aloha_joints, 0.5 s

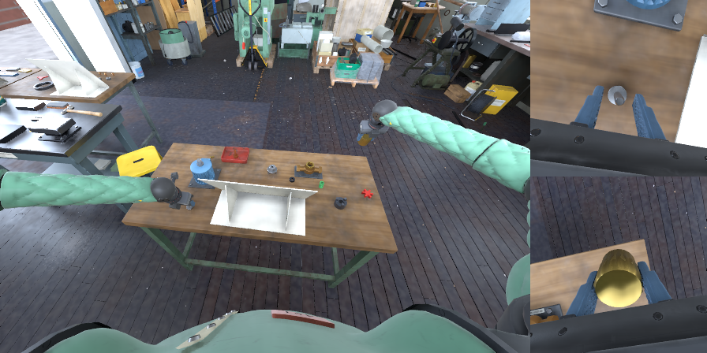R joints 62 59 -72 84 -120 68 -144, 901 -550 1026, 35 -13 -93, -16 -98 8, 53. L joints 82 62 -122 118 -137 48 67, 638 328 895, 33 -7 -94, -20 -98 0, 42. Torso joints 880. Head -3 49. Camera 143 -5 1636, 65 -3 -76, -5 -100 0
[1.431, 1.078, -2.131, 2.060, -2.388, 0.837, 1.163, 0.38, 1.088, 1.026, -1.248, 1.465, -2.096, 1.180, -2.509, 0.48, 0.880, -0.046, 0.850]

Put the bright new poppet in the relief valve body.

[1.431, 1.077, -2.130, 2.059, -2.385, 0.838, 1.161, 0.00, 1.089, 1.027, -1.248, 1.468, -2.096, 1.181, -2.508, 0.38, 0.880, -0.046, 0.849]
